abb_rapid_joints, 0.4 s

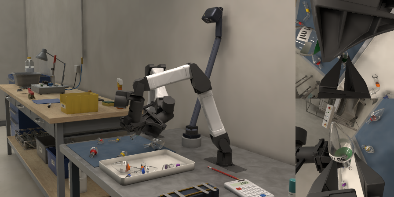R joints 72 7 136 -25 143 -103, 331 6 997, 92 25 -29, -7 -64 -77, 44. L joints 28 21 86 65 66 45, 342 43 971, -6 -42 -90, -28 88 -39, 12. Camera 1057 1299 1331, -51 -85 -14, -85 52 1
T_ROB_R: MoveAbsJ [71.9,6.9,136.4,-24.5,143.2,-102.9], vmax, fine, tool0;
T_ROB_R: g_MoveTo 44.4;
T_ROB_L: MoveAbsJ [27.6,20.8,85.5,64.7,66.3,45.0], vmax, fine, tool0;
T_ROB_L: g_MoveTo 12.0;

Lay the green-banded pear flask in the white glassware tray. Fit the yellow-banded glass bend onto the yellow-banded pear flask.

T_ROB_R: MoveAbsJ [73.1,5.7,136.5,-22.0,142.7,-101.5], vmax, fine, tool0;
T_ROB_L: MoveAbsJ [27.6,20.8,85.5,64.8,66.3,44.8], vmax, fine, tool0;
T_ROB_L: g_MoveTo 7.4;
